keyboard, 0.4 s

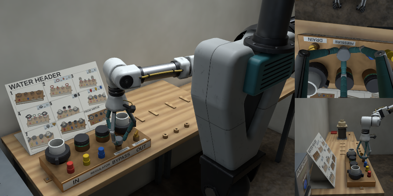R -104 698 968, 0 100 0, -96 0 -28, 30, tips 0 -22 199, 18 10 199, -19 10 199. Base. Camera 787, 1 47 88, 100 -1 0

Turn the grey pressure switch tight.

> e50 x15
